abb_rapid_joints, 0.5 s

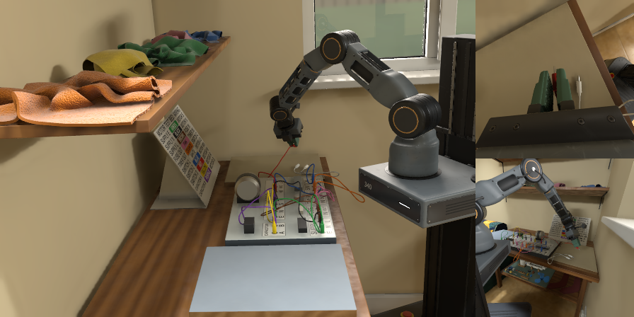R joints 65 47 90 -52 47 -76, 186 -532 117, -46 -37 -81, -72 68 10, 10. Torso joints 498. Base. Camera 1025 1191 676, -32 -90 -31, -93 35 -6
MoveAbsJ [65.3,46.8,90.1,-51.9,46.7,-75.9], vmax, fine, tool0;
g_MoveTo 9.7;
Set_torso [497.7];
Set_base [0.0,0.0,0.0];

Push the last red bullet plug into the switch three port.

MoveAbsJ [68.6,38.7,93.7,-20.6,50.0,-108.5], vmax, fine, tool0;
g_MoveTo 0.0;
